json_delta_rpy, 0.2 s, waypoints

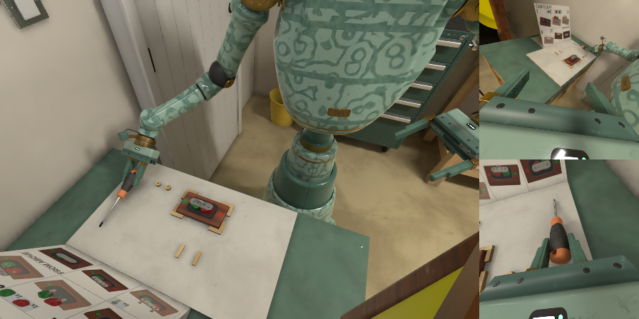R 293 -623 48, 80 -20 -57, -24 -97 0, 34. L 302 143 306, 34 -86 -39, -92 -38 5, 110. Base. Camera 725 -185 709, -65 -11 -75, -15 99 -1

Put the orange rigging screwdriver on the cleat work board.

{"right": {"position": {"x": -3.7, "y": 1.0, "z": -16.2}, "rotation": {"roll": 0.1, "pitch": 0.6, "yaw": 0.0}, "grip": 0.26}, "left": {"position": {"x": 0.1, "y": 0.2, "z": 0.0}}}
